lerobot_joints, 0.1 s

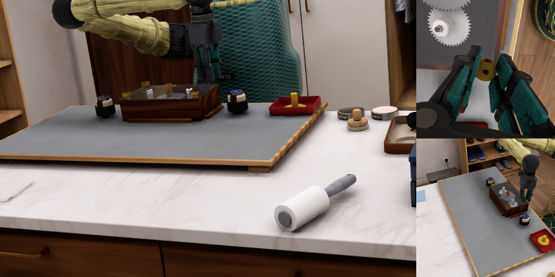R joints 115 23 86 102 -67 -91 -170, 652 71 133, 0 0 -100, -93 37 0, 22. Torso joints 449. Camera 2530 616 540, -91 -28 -29, -25 96 -13
{"j1.pos": 114.5, "j2.pos": 22.9, "j3.pos": 86.2, "j4.pos": 101.6, "j5.pos": -67.0, "j6.pos": -91.4, "j7.pos": -170.2, "grip.pos": 20, "t1.pos": 448.7}

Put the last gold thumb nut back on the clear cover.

{"j1.pos": 114.0, "j2.pos": 23.1, "j3.pos": 85.9, "j4.pos": 102.0, "j5.pos": -67.5, "j6.pos": -90.8, "j7.pos": -169.1, "grip.pos": 11, "t1.pos": 449.1}
